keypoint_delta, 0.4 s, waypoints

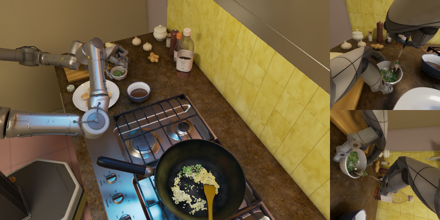R -182 786 997, 77 63 0, 9 -10 99, 0, tips 18 40 122, 20 56 124, 7 48 71, -11 46 63. L -246 873 1026, 51 76 -40, -72 12 -68, 76, tips 11 -5 134, 26 -100 136, 7 -94 135, -11 -47 60. Camera 1814, 1 76 65, 100 -1 0

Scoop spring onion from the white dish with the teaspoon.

R510508499484518497485517506t500505498i501494497m500500500r500500500 L500500500510497511489501490t500485500i499506501m500507499r500501500
